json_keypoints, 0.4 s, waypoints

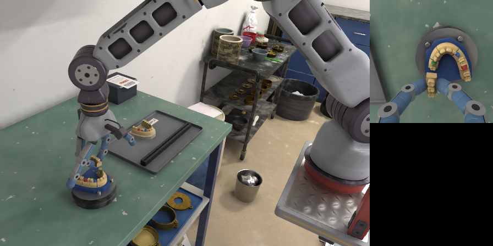R 796 356 89, -1 -2 -100, 5 100 -3, 126, tips 18 -98 131, 18 103 128, -18 12 147, -18 -13 148. Camera 346 789 588, 39 -76 -52, -86 -51 9
{"arm": {"points": [796.9, 358.8, 209.0, 792.6, 282.9, 90.8, 799.2, 428.8, 87.2], "thumb": [18.4, -98.2, 130.9], "index": [18.4, 103.2, 127.9], "middle": [-18.4, 12.4, 147.2], "ring": [-18.4, -13.2, 147.6]}}

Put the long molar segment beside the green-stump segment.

{"arm": {"points": [797.5, 359.8, 207.3, 793.6, 284.1, 89.0, 799.2, 430.1, 85.7], "thumb": [18.4, -98.1, 131.2], "index": [18.4, 103.2, 127.4], "middle": [-18.4, -1.2, 141.5], "ring": [-18.4, -0.3, 142.6]}}
